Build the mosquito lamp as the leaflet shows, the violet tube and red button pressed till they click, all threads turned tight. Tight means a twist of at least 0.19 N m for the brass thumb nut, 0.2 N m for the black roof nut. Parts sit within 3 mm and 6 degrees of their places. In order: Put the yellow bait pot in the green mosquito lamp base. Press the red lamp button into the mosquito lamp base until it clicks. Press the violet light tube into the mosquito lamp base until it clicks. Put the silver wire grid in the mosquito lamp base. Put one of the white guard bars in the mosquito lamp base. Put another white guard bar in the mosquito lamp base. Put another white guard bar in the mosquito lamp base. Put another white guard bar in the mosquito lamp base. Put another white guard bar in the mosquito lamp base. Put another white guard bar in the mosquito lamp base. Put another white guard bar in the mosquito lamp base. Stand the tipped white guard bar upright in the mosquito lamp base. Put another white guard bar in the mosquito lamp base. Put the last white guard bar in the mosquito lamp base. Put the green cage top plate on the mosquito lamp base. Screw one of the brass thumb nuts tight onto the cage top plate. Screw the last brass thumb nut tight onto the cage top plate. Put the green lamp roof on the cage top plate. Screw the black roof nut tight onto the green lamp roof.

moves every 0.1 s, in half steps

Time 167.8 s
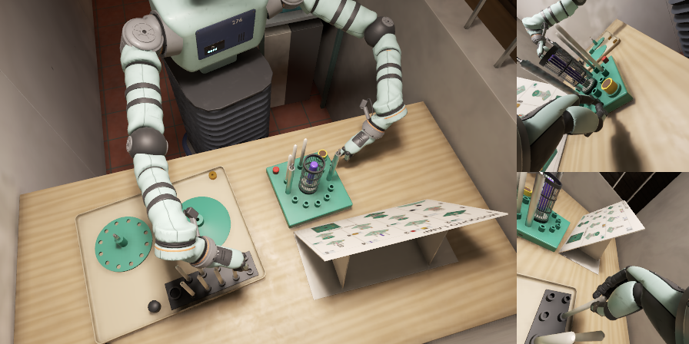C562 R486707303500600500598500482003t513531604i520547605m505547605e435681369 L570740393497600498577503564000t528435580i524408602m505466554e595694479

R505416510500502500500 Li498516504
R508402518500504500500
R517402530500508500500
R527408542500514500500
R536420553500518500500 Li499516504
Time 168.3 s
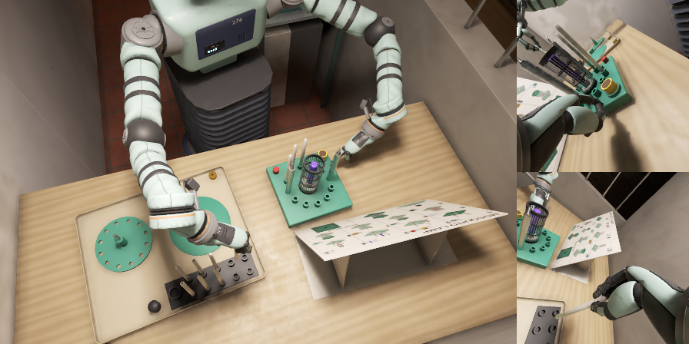C562 R490683309500600499597500475004t513531604i520547605m505547606e435672368 L570740393497600498577503564000t528435580i524408602m505466554e595694479

R544432567500522500500
R549446575503526499500
R554456581503528499500
R555464584502528501500
R555466584500528500500 Li499517504
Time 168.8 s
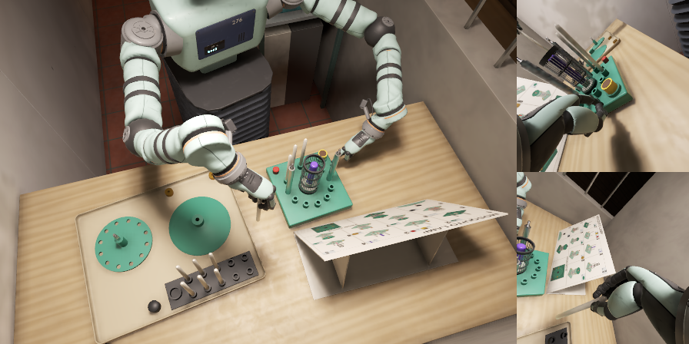C562 R503669329499600500588501452004t513531604i520547605m505547606e436672368 L570740393497600498577503564000t528435580i524408602m505466554e595694479

R557466584501528498500
R557468584503530499500 Li499517505
R557468584503530499500e541464511
R557468584503528499500
R555466582501528498500 Li498516504
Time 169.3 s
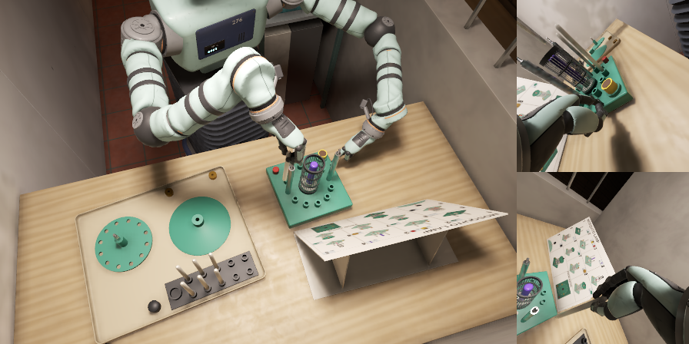C562 R519660352500600500571500430004t513531604i520547605m505547606e445662371 L570740393497600498577503564000t528435580i525408602m505466554e595694479

R555466584500530500500
R555468584500530500500
R555472584501530498500
R557480584503530499500e561446548
R555498584503528499500
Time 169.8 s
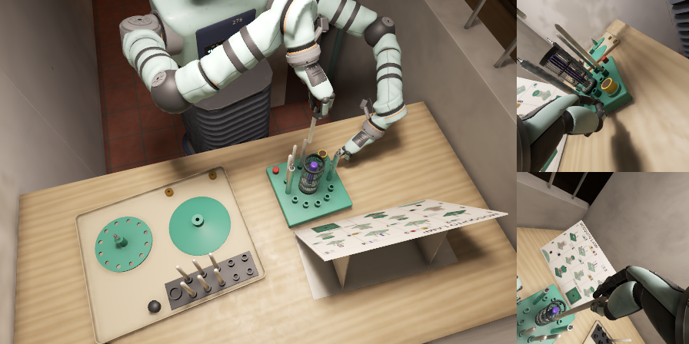C562 R534653375500600500548500413004t513531604i520547605m505547606e459644381 L570740393497600498577503564000t528435580i524408602m505466554e595694479

R548528573501524498500
R537556556498520499500 Li498516503
R523580536500514500500
R510594519e513554488
R504596508e505564481 Li499516504
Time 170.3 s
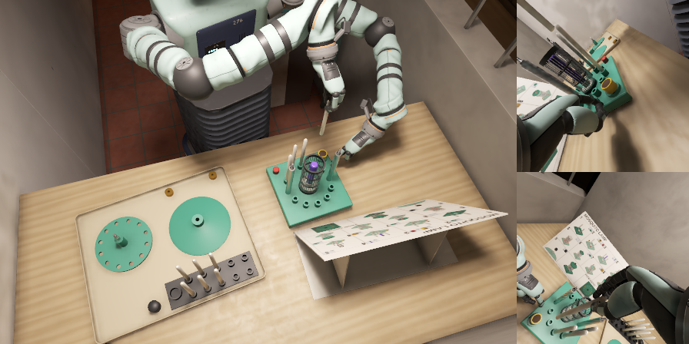C562 R544671389500600500534500406004t513531604i520547605m505547606e468646386 L570740393497600498577503564000t528435580i524407602m505466554e595694479

R499590502501500498500e502562482
R497576501e501556485
R498560499e500548489
R498542499e500534494
R497526501e501524496
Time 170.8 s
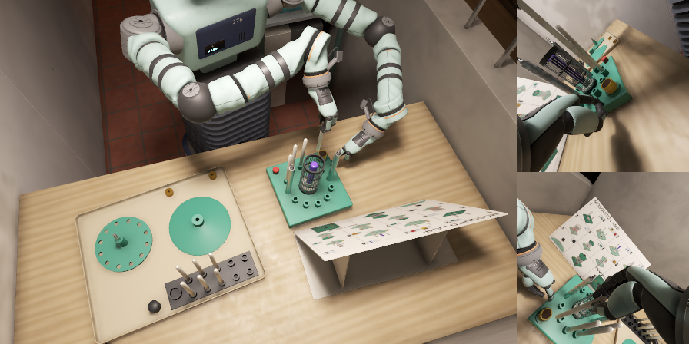C562 R544690389500600500534500406004t513531604i520547605m505547606e467659382 L570740393497600498577503564000t528435580i524407602m505466554e595694479

R499510502m500497498
hold
hold
Li498516504
R498498499
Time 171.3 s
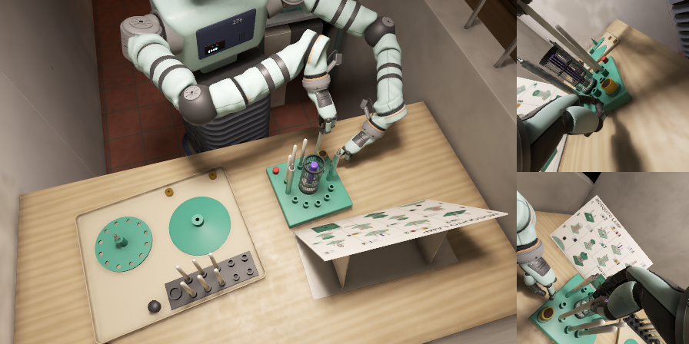C562 R544692389500600500534500406003t513531604i520547605m506547605e468660382 L570740393497600498577503564000t528435580i524407602m505466554e595694479

hold
R497498497
R495498496
Li498517505
hold
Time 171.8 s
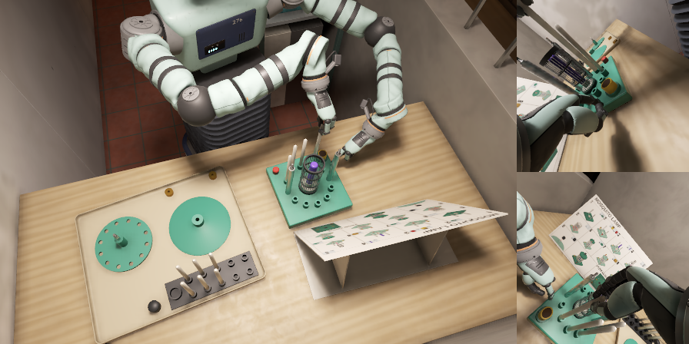C562 R543692388500600500534500406003t513531604i520547605m506547605e467660382 L570740393497600498577503564000t528435580i524408602m505466554e595694479

R500498500
Li499516504
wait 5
Li498516503
hold
Li498515503
hold
hold
Li499516504
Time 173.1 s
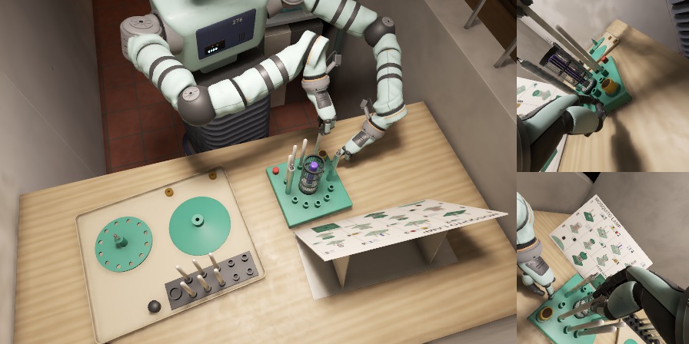C562 R543692388500600500534500406003t513531604i520547605m506547605e467660382 L570740393497600498577503564000t528435580i524408602m505466554e595694479

hold
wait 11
Li498516505
hold
hold
Li498516504
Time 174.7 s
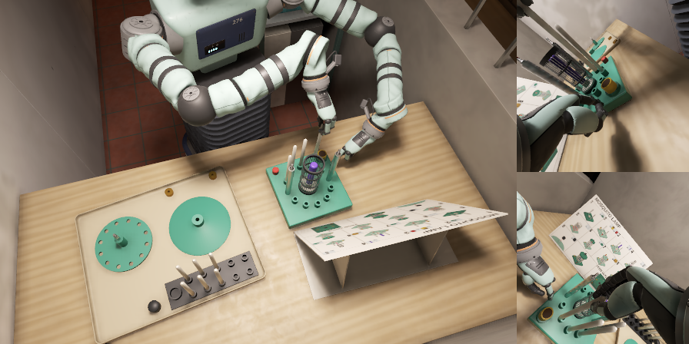C562 R543692388500600500534500406003t513531604i520547605m506547605e467660382 L570740393497600498577503564000t528435580i524408602m505466554e595694479

Li498517504
hold
Li498516504
hold
Li498516503
R495510490
R488528474499500502500 Li499514503
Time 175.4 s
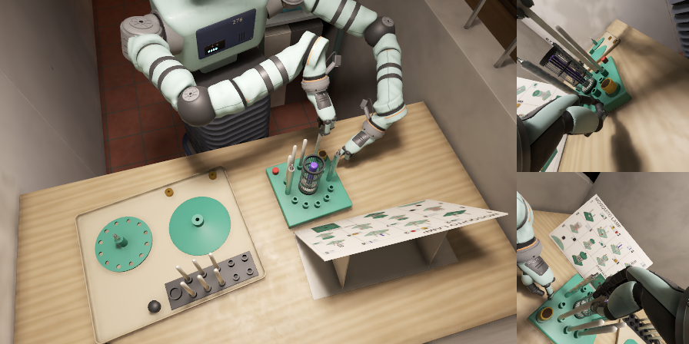C562 R543693387500600500534500406003t513531604i520547605m506547605e467661381 L570740393497600498577503564000t528435580i524408602m505466554e595694479

R489530477 Li499515504
R495524490
R499516497
R497512501
R494506511493500495500 Li499516504
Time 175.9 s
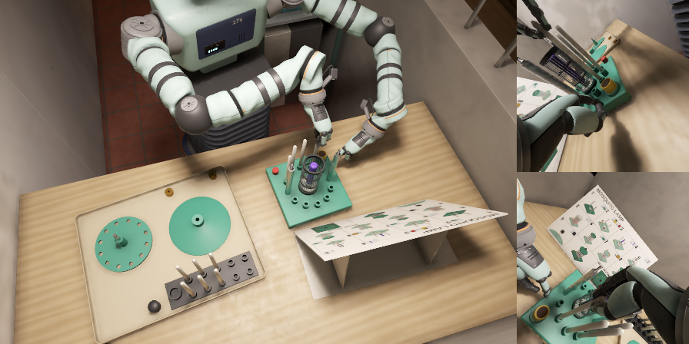C562 R542700384500600500534500406003t513531604i520547605m506547605e465666380 L570740393497600498577503564000t528435580i524407602m505466554e595694479

R487502523484500492500
R486500527483492494500
R493500521487478495500
R497502514491448501500 Li499517504
R501502509494416511500
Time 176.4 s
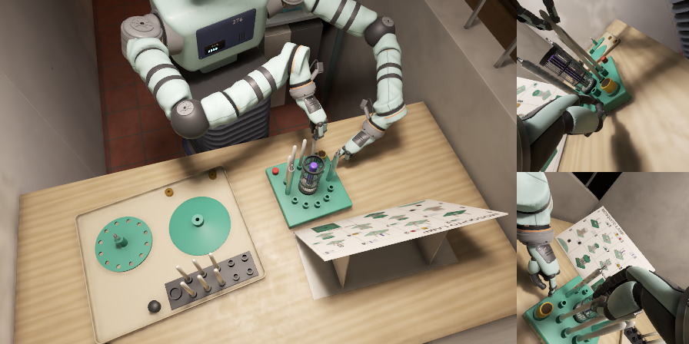C562 R540700390506599488552487416003t513531604i520547605m506546605e461670377 L570740393497600498577503564000t528435580i524407602m505466554e595694479

R501502504495396515500
R501502504495388513500
R501500504495386513500e461552490
R503500503495388513500i500498499m500499500
R523500496503422520500
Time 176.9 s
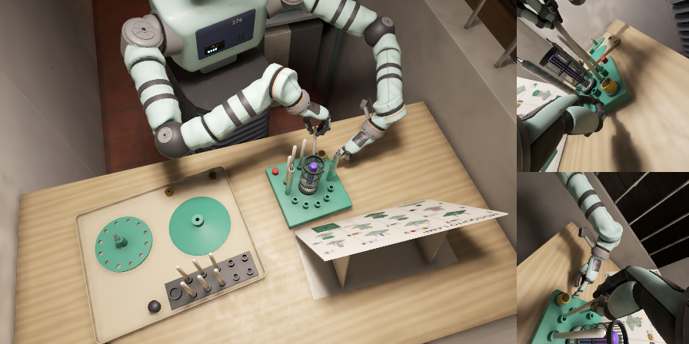C562 R540701391505599487600496503003t513531604i520547605m505546605e450683373 L570740393497600498577503564000t528435580i524408602m505466554e595694479

R546500489509470533500
R541500493506528525500 Li498516503
R515500501494580504500
R496500505486606491500
R490498505484612486500e523448513 Li498518504
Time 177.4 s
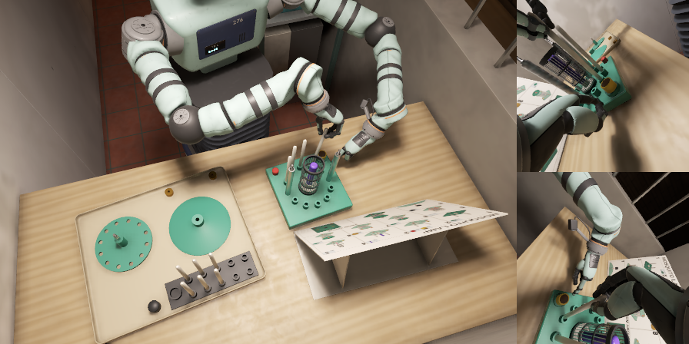C562 R546701390488599491594508467003t513531604i520547605m505546605e461670377 L570740393497600498577503564000t528435580i524407601m505466554e595694479

R494498504485612484500e541444528 Li498518504
R497500503486612484500 Li498517504
R494498498495586485500
R490498488505550487500
R483500481513524488500
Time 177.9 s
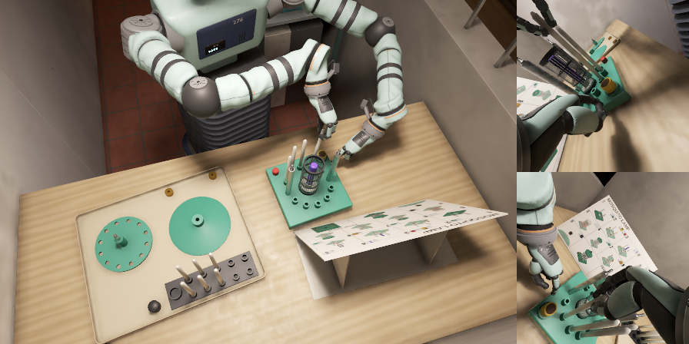C562 R544701390494600492537495407003t513531604i520547605m506546605e469656384 L570740393497600498577503564000t528435580i524407601m505466554e595694479

R482500479515508488500 Li499519505
R488502485511502493500
R496500494
R500500500 Li499516504
hold
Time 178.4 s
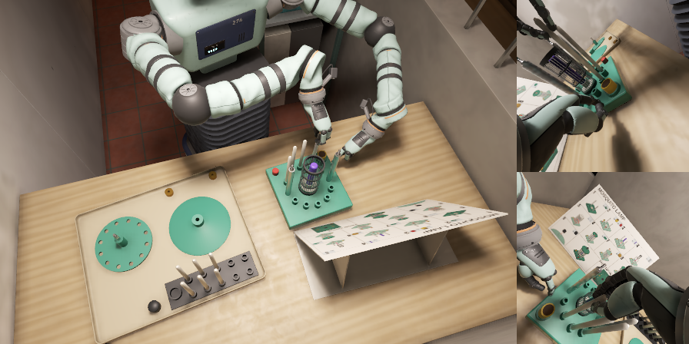C562 R542701387500600500533500406003t512531604i520547605m506546605e465658381 L570740393497600498577503564000t528435580i524409602m505466554e595694479

Li499516504
hold
Li499516504
hold
hold
Li498515503
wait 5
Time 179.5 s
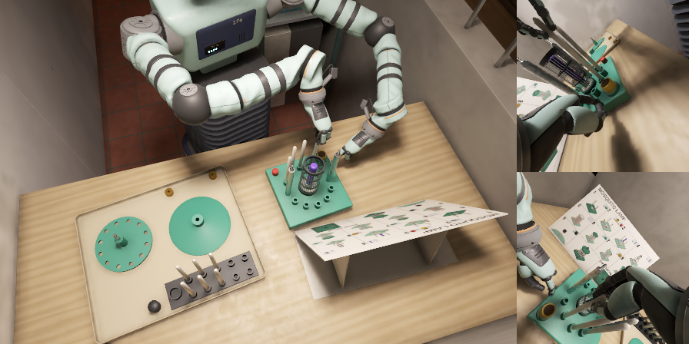C562 R542701387500600500533500406003t512531604i520547605m506546605e465658381 L570740393497600498577503564000t528435580i524408602m505466554e595694479

R500508500t502507498i499496499m500497499
R500516500t503510497i499495498m499496498
R497516501
R497514501i498494498 Li499516504
R500510500m500499500
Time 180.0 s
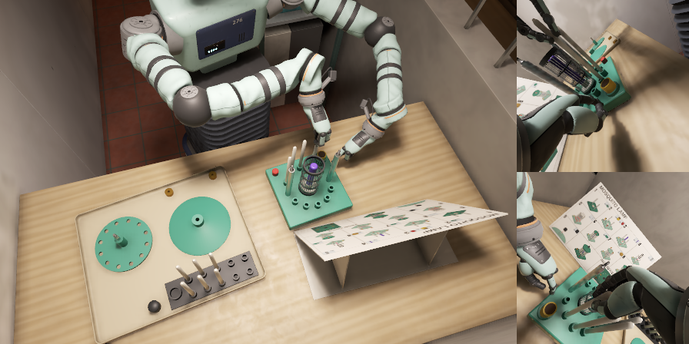C562 R542704386500600500533500406000t513534604i521547605m505543604e465659380 L570740393497600498577503564000t528435580i524408602m505466554e595694479

Rt500508498i498495499m500498500
hold
hold
hold
R499504502 Li500516504
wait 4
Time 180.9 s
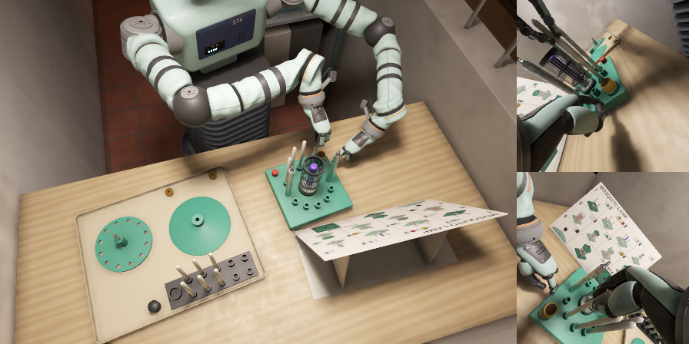C562 R542704387500600500533500406000t512535604i520548606m504543604e465659380 L570740393497600498577503564000t528435580i525407602m505466554e595694479

hold
hold
hold
hold
Li498517504
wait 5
Li498517505
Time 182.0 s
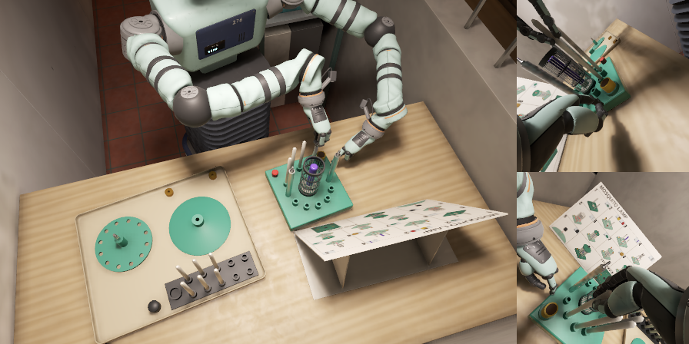C562 R542704387500600500533500406000t513535604i520548606m504543604e465659380 L570740393497600498577503564000t528435580i524407602m505466554e595694479

hold
hold
Li499516504
hold
hold
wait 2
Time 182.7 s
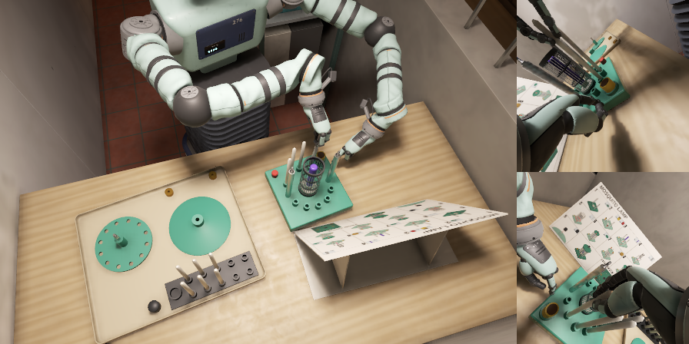C562 R542704387500600500533500406000t513535604i520548606m504543604e465659380 L570740393497600498577503564000t528435580i524408602m505466554e595694479

hold
Li499515503
hold
hold
Li499516503
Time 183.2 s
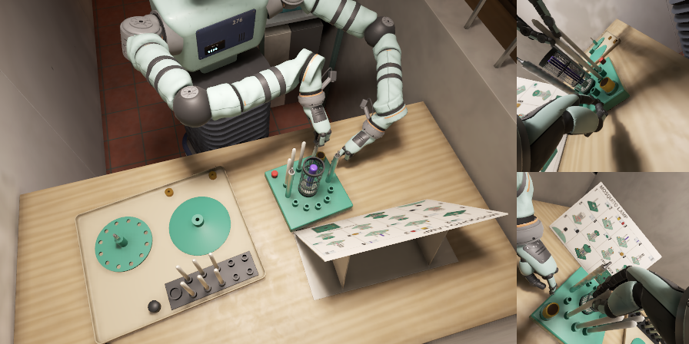C562 R542704387500600500533500406000t513535604i520548606m504543604e465659380 L570740393497600498577503564000t528435580i524408602m505466554e595694479

hold
hold
hold
Li498516504
hold
hold
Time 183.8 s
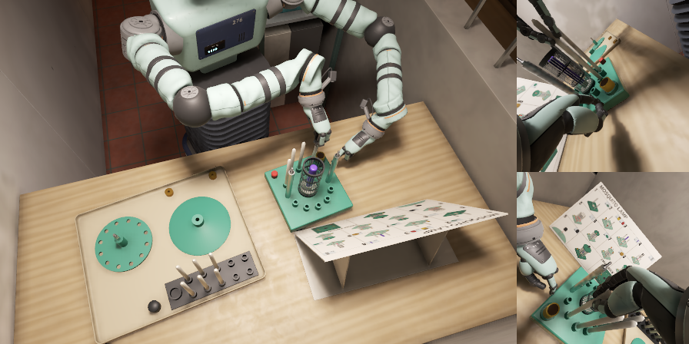C562 R542704387500600500533500406000t513534604i520548606m504542604e465659380 L570740393497600498577503564000t528435580i524408602m505466554e595694479

hold
hold
hold
Li499516504
R499496502502504501500t501505498i499495498m501500500
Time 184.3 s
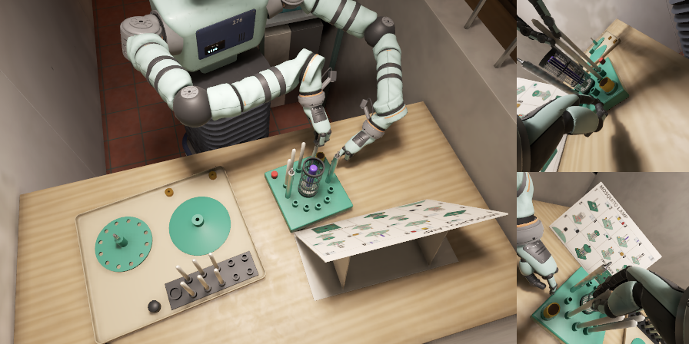C562 R542704387500600500533500406000t513534604i520548606m504542604e465659380 L570740393497600498577503564000t528435580i524408602m505466554e595694479

R499474502502516501500t500504498
R502460505500524500500t500503499i499496499m501501500
R507464511500520500500t500502499
R506480513500514500500 Li498516504
R502490507m500501501
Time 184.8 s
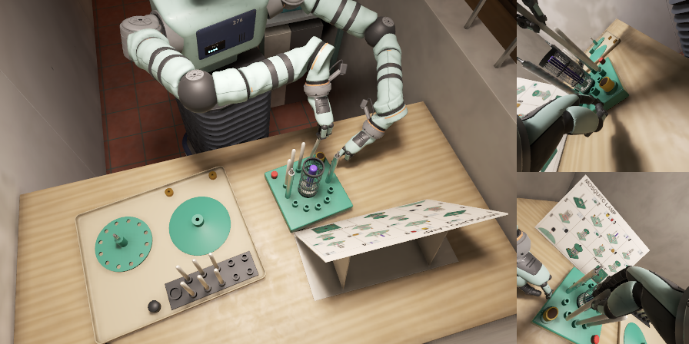C562 R543697388500600500517500402000t514534604i521549606m505543604e469651385 L570740393497600498577503564000t528435580i524407602m505466554e595694479

Rt499502500
Ri499496499m500502501
Rm500501501
R500498500i499495498
hold
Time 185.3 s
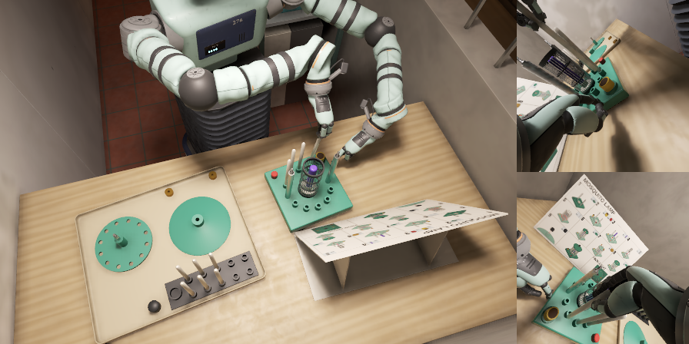C562 R543697389500600500517500401000t513533605i521549606m505543604e469651385 L570740393497600498577503564000t528435580i524408602m505466554e595694479

hold
hold
Ri499496499 Li498517505
hold
hold
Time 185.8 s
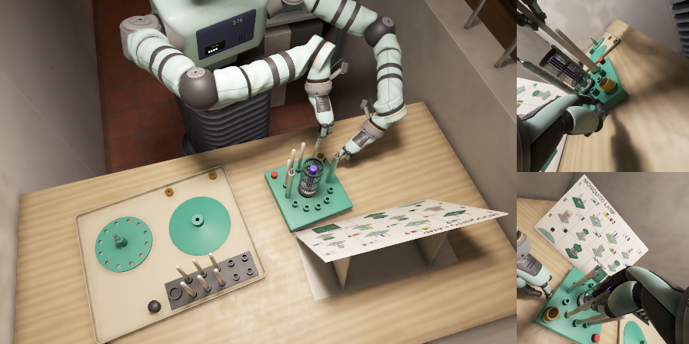C562 R543697389500600500517500401000t513533605i521548606m505543605e469651385 L570740393497600498577503564000t528435580i524408602m505466554e595694479

hold
Li499518504
R493506489
R483518470e482530479
R482524468501500498500 Li499517503
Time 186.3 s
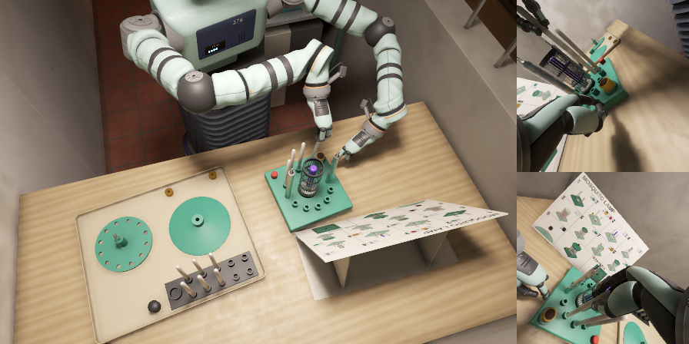C562 R542699386499600500517500401000t513533605i521548606m505543605e467653383 L570740393497600498577503564000t528435580i524408603m505466554e595694479

R492522482
R497516497 Li499515503
R499512502
R497508508494500498500
R491504520486500493500
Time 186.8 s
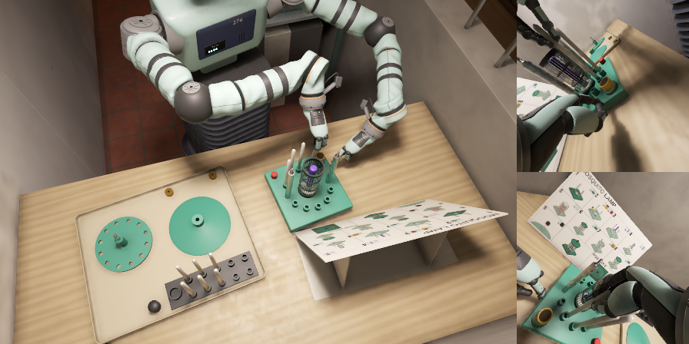C562 R541704384501600499517499401000t513533605i521548606m505543605e466657381 L570740393497600498577503564000t528435580i524408602m505466554e595694479

R487502525482494491500
R489502519485482495500 Li498516504
R492504510489456502500
R492504504493422508500
R492502499495398513500
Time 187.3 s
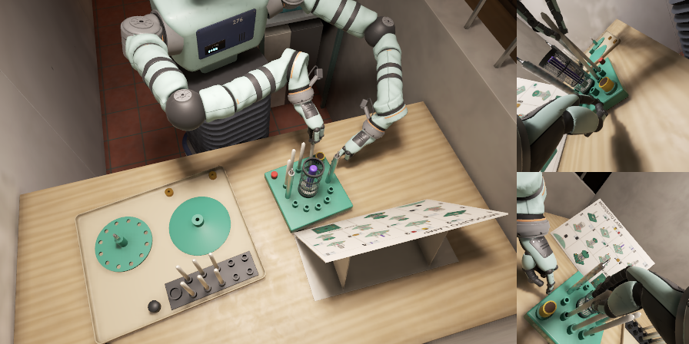C562 R539704388506599488541486410000t513533605i521548606m505543604e459661376 L570740393497600498577503564000t528435580i524407602m505466554e595694479

R493502495495388515500
R496502494493386512500
R500500494493386512500
R516500491500414519500
R540500485508460531500 Li499516504
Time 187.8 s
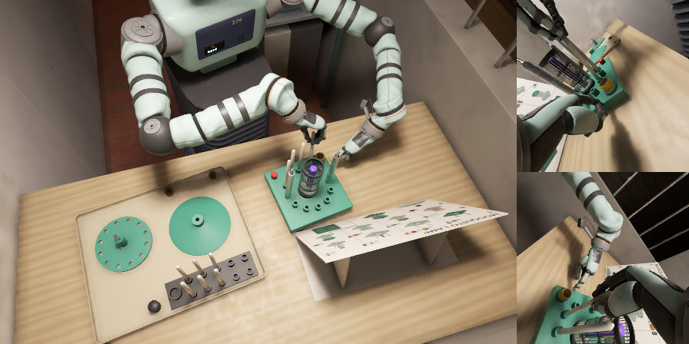C562 R539705387502599488600497494000t513533605i521548606m505543605e445673370 L570740393497600498577503564000t528435580i524408602m505466554e595694479

R539496491507516528500
R518496502497570508500
R499496508488602491500 Li499516504
R493496508484610486500
R495498507484612486500
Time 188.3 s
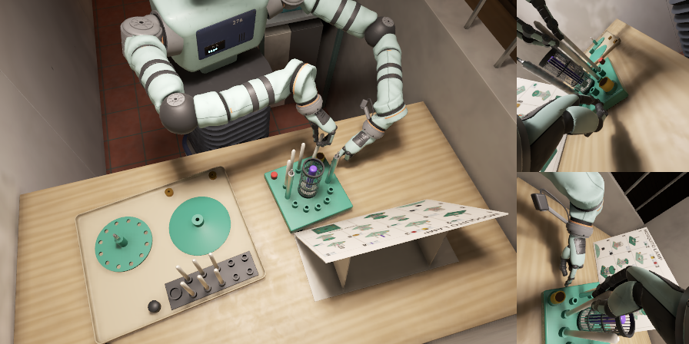C562 R543705387490599491577502437000t513533605i521548606m505543605e459658377 L570740393497600498577503564000t528435580i524407602m505466554e595694479

R497498508486612484500
R496498501492592487500 Li499516503
R491496490502558488500
R485496484510528489500 Li500497499
R479498482515510488500 Li500491498
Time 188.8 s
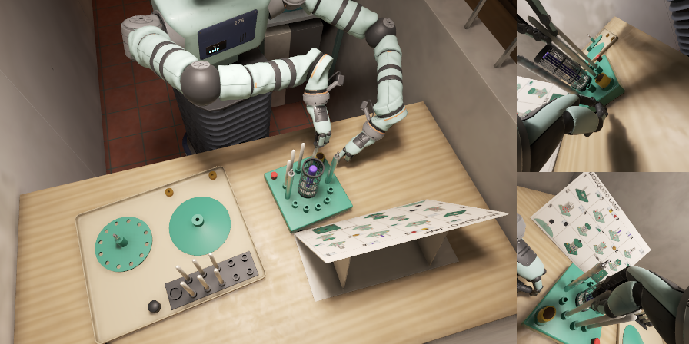C562 R542705385496600495518496402000t513533605i521548606m505543605e469647386 L571742393499600500577501564000t528435579i523421605m505466554e595694479

R483498488512502491500 Li500490498
Li501493498
R497498501 Li501494499
hold
hold
